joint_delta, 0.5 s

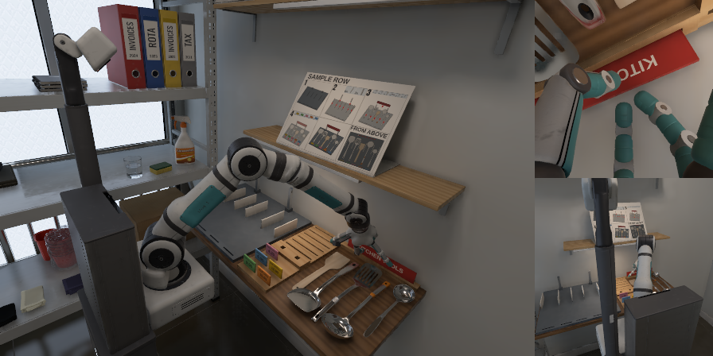R joints 30 35 87 36 34 -67, 719 -286 74, 56 5 -83, 81 17 56, 22, tips 0 -19 147, 113 -36 129, 11 15 147, -11 15 147, -111 -36 131. Torso joints 609. Base. Camera -200 -707 748, 62 67 -41, 75 -66 6

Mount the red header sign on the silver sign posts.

R515561415516481584500t500500500i500500501m499500500r501499500l498499498 B500500500
